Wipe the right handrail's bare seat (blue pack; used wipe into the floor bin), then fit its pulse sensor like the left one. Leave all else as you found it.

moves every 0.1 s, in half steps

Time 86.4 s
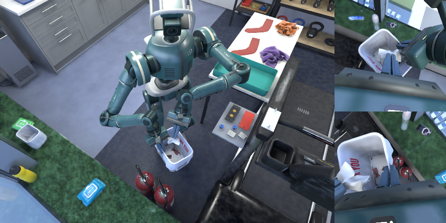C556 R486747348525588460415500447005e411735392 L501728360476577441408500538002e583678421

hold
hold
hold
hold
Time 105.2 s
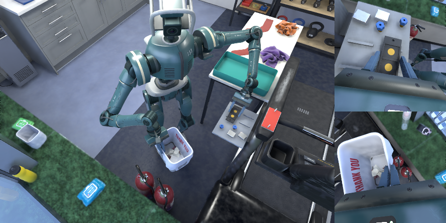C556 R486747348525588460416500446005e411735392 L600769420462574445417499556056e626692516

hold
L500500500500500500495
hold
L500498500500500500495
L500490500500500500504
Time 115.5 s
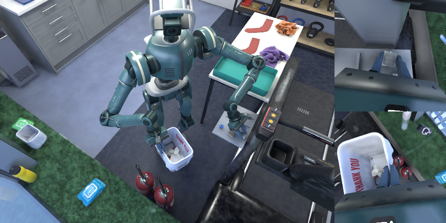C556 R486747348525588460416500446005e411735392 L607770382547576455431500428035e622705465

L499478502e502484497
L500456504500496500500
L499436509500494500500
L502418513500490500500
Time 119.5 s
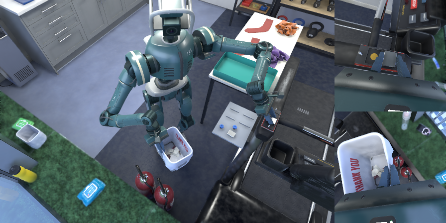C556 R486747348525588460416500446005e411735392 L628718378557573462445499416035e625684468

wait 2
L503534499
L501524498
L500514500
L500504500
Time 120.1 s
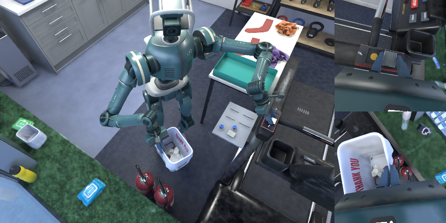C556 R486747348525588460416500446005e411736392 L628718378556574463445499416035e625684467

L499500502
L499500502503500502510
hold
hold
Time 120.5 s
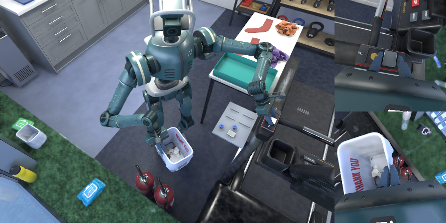C556 R486747348525588460416500447005e411735392 L628718379555575464445500416045e625684467

hold
hold
hold
L498488499500502500500
L496476502500504500500e501486505
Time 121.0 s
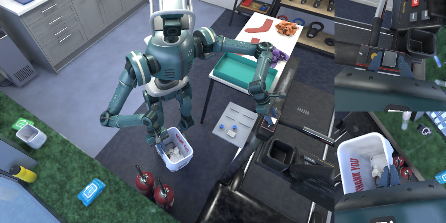C556 R487747348525588460416500446005e411735392 L627717379555576464444500417045e625683467

L485466514497516501500e506480525
L472468527497530501500
L453484539499546502500
L437502542498558503500
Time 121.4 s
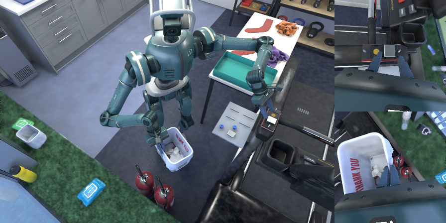C556 R486747348525588460416500446005e411735392 L620712385543575450425499434045e628681476

L424524536498566503500
L416538526499568502500
L415548516500568500500
L417558513500568500511
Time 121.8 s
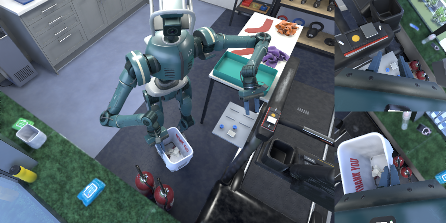C556 R486747348525588460416500446005e411735392 L602720390514574435403499478045e629686490

L437572508500568500500
L454588503500568500500e500518523
L473598495500566500500
L484604492500566500500
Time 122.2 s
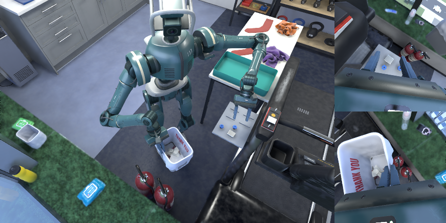C556 R486747348525588460416500446005e411735392 L594736390486574435402499520056e629690495

L489604491500564500500
L491598492498560499500
L491578495498548499500
L494552499497534501500
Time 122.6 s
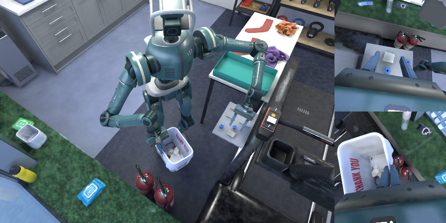C556 R487747348525588460416500446005e411735392 L592757388459574446420500560056e629697489

L497524501498518499500
hold
L500500500
hold
hold
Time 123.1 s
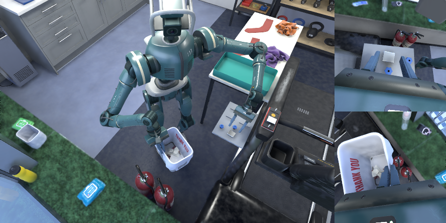C556 R486747348525588460416500446005e411735392 L592759388457574448423500564056e628699487

L496510495
L494520491500498500500
L491532488
L489536487500498500500
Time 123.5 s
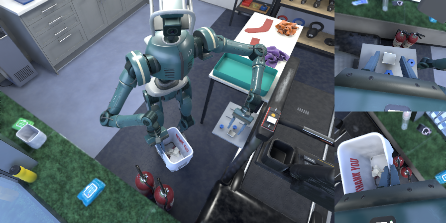C556 R486747348525588460416500446005e411735392 L591764386457574448422500563056e628701485

L492534490
L496526495
L498520499
L498514499
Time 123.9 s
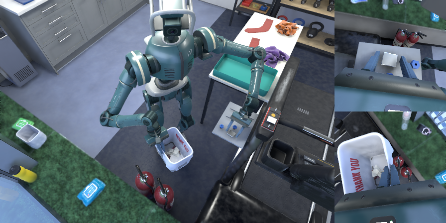C556 R486747348525588460416500446005e411735392 L590769385458574447422500563056e627704483

hold
hold
hold
L500500500500500500460
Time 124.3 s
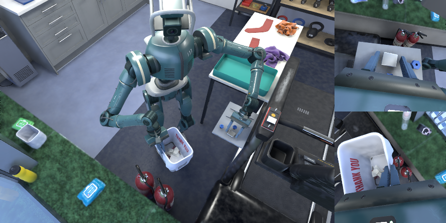C556 R486747348525588460416500446005e411735392 L590770384458574447422500563054e627704482

L500500500500500500460
L500500500500500500460
L500500500500500500460
L500500500500500500490
L500500500500500500490
L502494501500500500490
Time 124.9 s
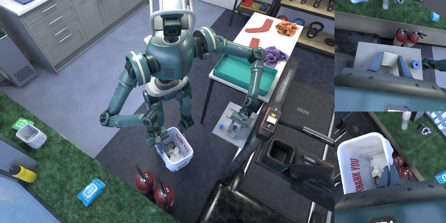C556 R486747348525588460416500446005e411735392 L590770384458574447422500563041e627704482

L501486503
L504468505500498500500
L510448511
L517430522500496500500
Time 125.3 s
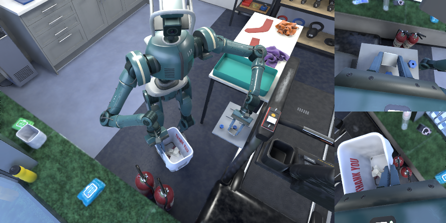C556 R486747348525588460416500446005e411735392 L590765385458574447422500562041e628701485

L524418533500494500500
L527410540500494500500e506456560
L527406540502494501500
L526406539502494501500
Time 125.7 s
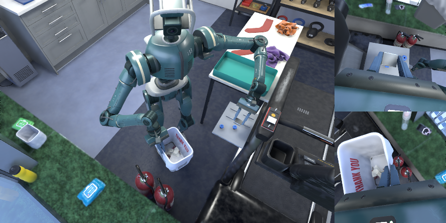C556 R487747348525588460416500446005e411735392 L596745394461574445419500558041e629693497

L528404538500494500500
L532404531500494500500
L539412521
L551424501502498501500
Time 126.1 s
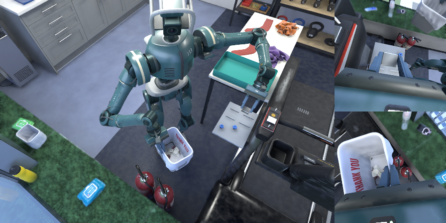C556 R486747348525588460416500446005e411735393 L602725401463574444417500555041e628688506

L566436479
L576450467
L581462458
L578476456
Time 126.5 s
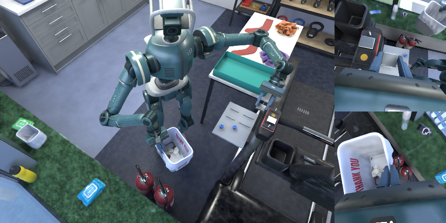C556 R486747348525588460416500446005e411735392 L618713395462574444417499555041e629686498

Re501500498 L574492456e503492445
L558502463
L542506474
L524506484
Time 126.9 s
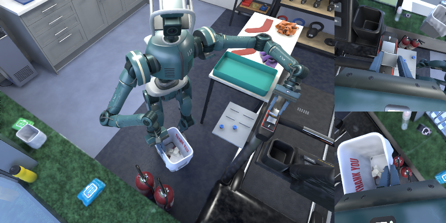C556 R486747348525588460416500446005e411735392 L630713387462574444417499555041e629685488

L510502495
L503500499
hold
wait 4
L499506502
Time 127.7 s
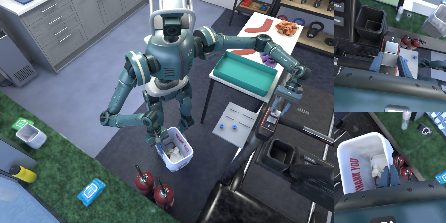C556 R486747348525588460416500446005e411735392 L632713386463574444417500555041e629686487

L499512502
L499518502
L499520502
L499516502
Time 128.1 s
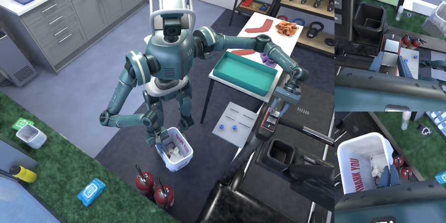C556 R486747348525588460416500446005e411735392 L632716387463574444417500555041e629687488

L499510502
L498506499
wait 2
L500510500
L498516499
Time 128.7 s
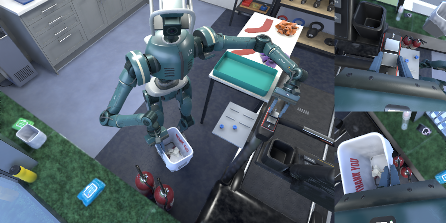C556 R486747348525588460416500446005e411735392 L632717387463573443416500555041e629687488

L498526499
L497534498
L497540498
L497544498
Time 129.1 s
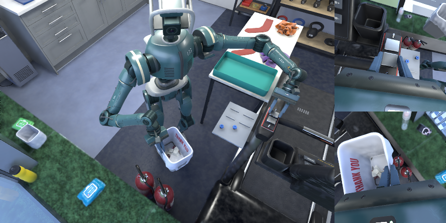C556 R486747348525588460416500446005e411735392 L632717387463572441416501554041e629688489

L497544498
hold
hold
L497534498
L498526499
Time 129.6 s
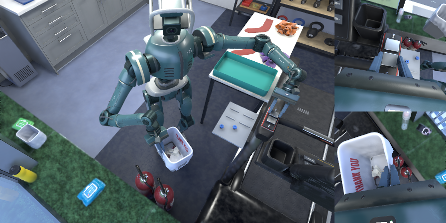C556 R486747348525588460416500446005e411735392 L632717387463572441416501554041e629688489

L498514499
L498504499
L498500499
L498500499503500499510
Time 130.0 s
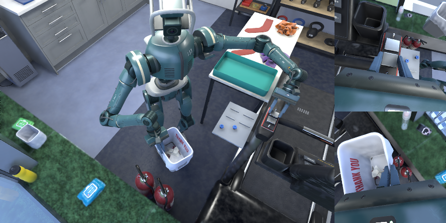C556 R486747348525588460416500447005e411735392 L632717387463573443416500555041e629688488

hold
hold
hold
hold
hold
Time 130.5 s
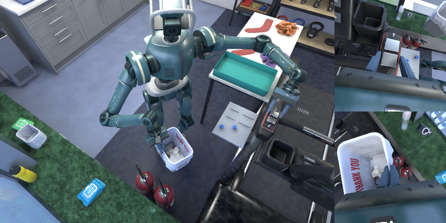C556 R486747348525588460416500446005e411735392 L631717386463574443416500555051e629687488

L499488502500498500500
L496478502503494499489
L481474507509476496500
L464480513515456495500
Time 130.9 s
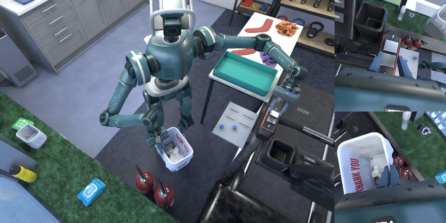C556 R487747348525588460416500446005e411735392 L630714387468576443412499548040e629686490

L450492521519440495500
L445506525522432495500
L442516526524428496500e498474499
L438518528524424498500
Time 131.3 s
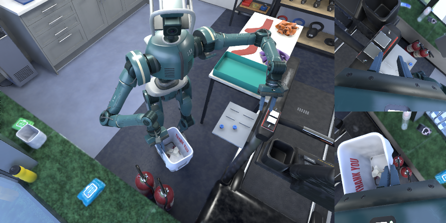C556 R486747348525588460416500446005e411735392 L618715392497585448400498503040e629681493

L435518531524420503500
L434530528525414508500
L436548524527406514500
L447568515525398520500
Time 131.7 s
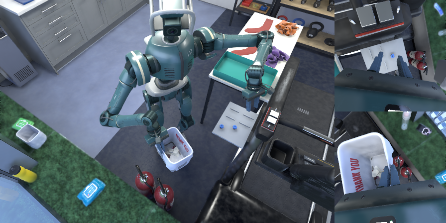C556 R486747348525588460416500447005e411735392 L604722398517594471417498444040e628677480

L460588501522394525500e484516418
L470600491516396528500e486528435
L472604488511398528500e485540447
L476604490506400525500e490548463
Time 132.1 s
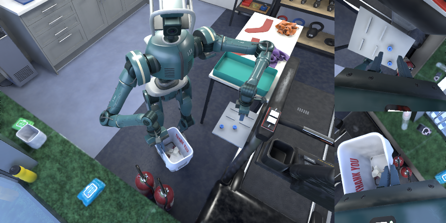C556 R487747348525588460416500446005e411735392 L597742397510599497479499402040e625683465

L482600491500404519500e492550479
L490584494497418512500
L497560498499440506500
L500532500499466502500
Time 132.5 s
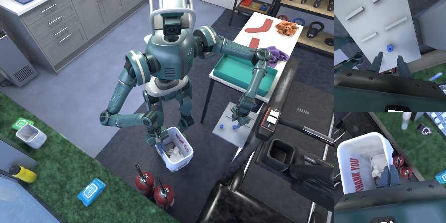C556 R487747348525588460416500446005e411734393 L595759395500600500537500407040e623692462

L500512500
hold
hold
L500500500500500500500
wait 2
L500502500
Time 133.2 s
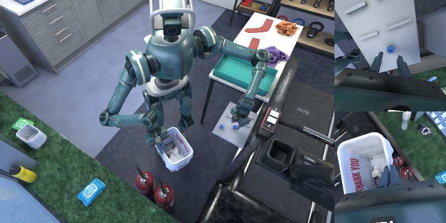C556 R486747348525588460416500446005e411734393 L595761395500600500543500410040e623692462

L502512504499500502500
L508524507
L509532508497500501500
L506534506497500501500
